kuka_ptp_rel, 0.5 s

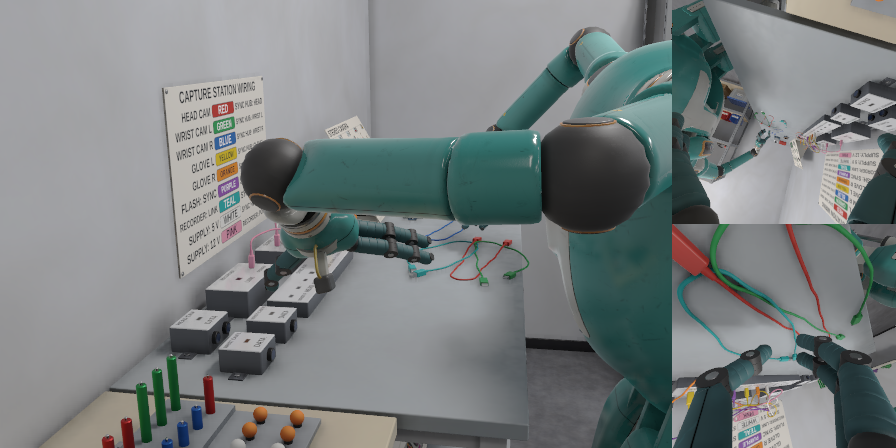R joints 62 110 -102 91 -12 54 -11, 301 -505 874, 23 60 -77, -76 60 24, 26, tips 0 -22 146, 12 21 147, -12 21 147. L joints 50 84 -40 91 -43 82 24, 411 301 1001, -13 -73 -67, 97 6 -26, 126, tips 0 101 126, 12 -102 129, -12 -102 128. Torso joints 478. Base. Camera 209 1140 1275, 24 -94 -24, -97 -24 -3

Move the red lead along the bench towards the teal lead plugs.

R: PTP_REL {A1 1.92, A2 -8.41, A3 -6.87, A4 -23.40, A5 2.97, A6 14.45, A7 -13.27}
R: GRIP(26.2)
L: PTP_REL {A1 0.16, A2 0.63, A3 0.46, A4 0.52, A5 0.32, A6 -0.10, A7 0.12}
SET_torso({t1 -2.3})
